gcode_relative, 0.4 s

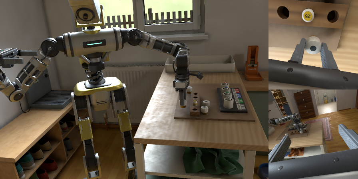R 314 -298 388, 37 93 -7, 93 -37 -1, 110. L 337 381 63, 0 0 -100, 79 -61 0, 34. Base. Camera 1417 -118 599, -91 21 -36, 26 96 -9

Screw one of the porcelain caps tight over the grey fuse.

T2 G91 G1 X11.7 Y31.9 Z62.3 A0.1 B-0.3 C31.5 S24.9
